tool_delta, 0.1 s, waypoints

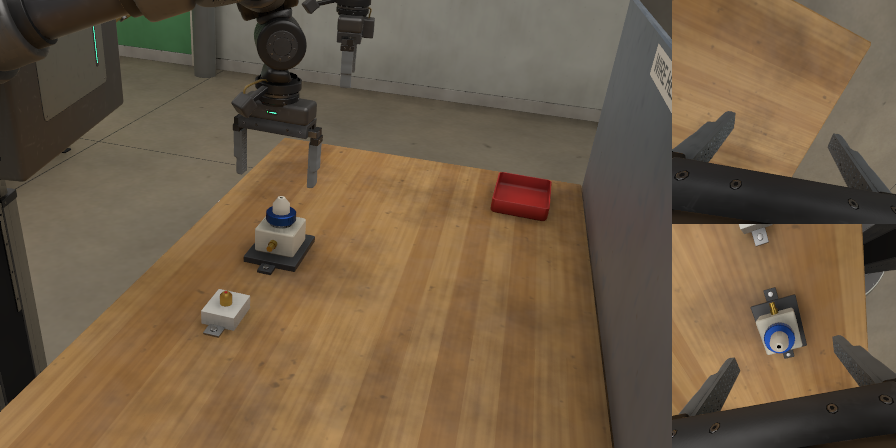R -70 427 971, -1 100 0, -95 -1 31, 110. L 46 361 1337, 0 100 0, 10 0 100, 110. Base. Camera 575, 3 47 88, 100 -6 0

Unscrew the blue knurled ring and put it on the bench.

R497493502501500535500 L500500500 B499500500
